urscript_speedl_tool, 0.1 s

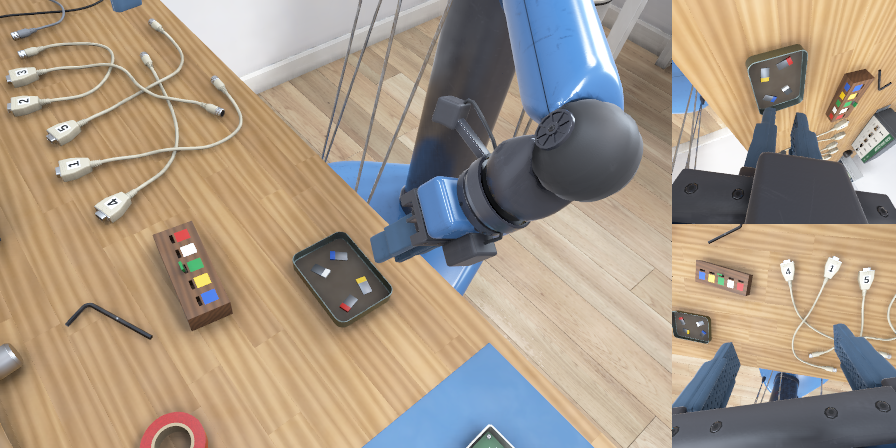R -231 285 514, 2 99 -17, -80 12 58, 94. L 83 457 323, -52 84 18, -83 -44 -34, 18. Camera 561, 4 79 61, 100 -5 0

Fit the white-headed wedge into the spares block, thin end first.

speedl(in_tool([0.000, 0.000, 0.000, 0.00, 0.00, 0.00]), a=5) # right
rq_move(0) # right
speedl(in_tool([0.031, 0.006, 0.063, -0.08, -0.52, -1.53]), a=5) # left
rq_move(206) # left
